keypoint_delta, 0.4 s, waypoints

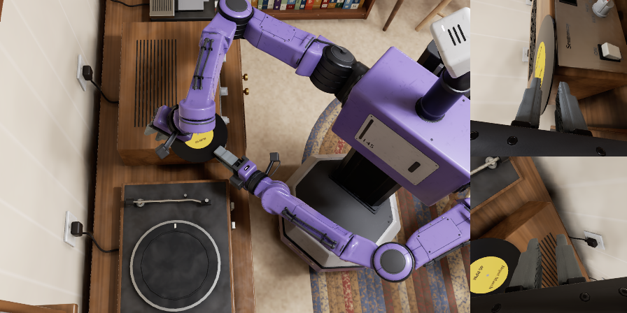R -157 1110 488, -55 82 15, -79 -57 23, 22. L 13 1268 491, -72 21 67, 15 98 -14, 22. Camera 1416, 4 93 36, 100 -4 0

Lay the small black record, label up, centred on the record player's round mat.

R500500500500501500500501500 L501501500
